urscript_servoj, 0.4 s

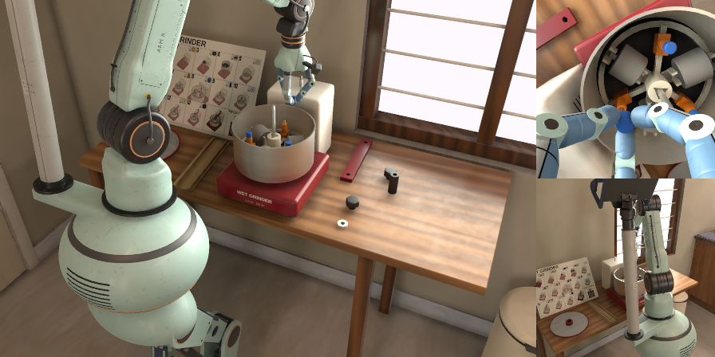R joints 24 13 108 3 52 -149, 399 -179 276, -1 -1 -100, -55 84 0, 12, tips 0 -15 145, 12 7 145, -12 7 145. Torso joints 278. Base. Camera -765 -689 979, 71 36 -61, 44 -90 -2
servoj([0.4159, 0.2322, 1.8794, 0.0553, 0.9117, -2.5961])
rq_move(233)
set_thumb([0.000, -0.015, 0.145])
set_index([0.012, 0.007, 0.145])
set_middle([-0.012, 0.007, 0.145])
set_torso([0.278])
set_base([0.000, 0.000, 0.0000])

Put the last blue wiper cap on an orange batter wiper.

servoj([0.3172, 0.3228, 1.8956, 0.0548, 0.7970, -2.6162])
rq_move(255)
set_thumb([0.000, -0.012, 0.143])
set_index([0.008, 0.005, 0.142])
set_middle([-0.008, 0.004, 0.143])
